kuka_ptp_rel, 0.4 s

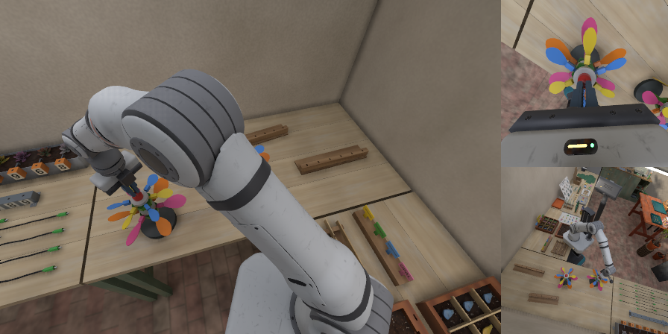R joints -71 38 86 0 56 1, 252 572 236, 0 0 -100, 95 -33 0, 5. Torso joints 598. Base. Head 11 53. Camera -4 165 801, 59 12 -80, 20 -98 0

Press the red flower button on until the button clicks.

PTP_REL {A1 0.00, A2 0.58, A3 0.05, A4 0.00, A5 -0.59, A6 0.00}
GRIP(6.5)
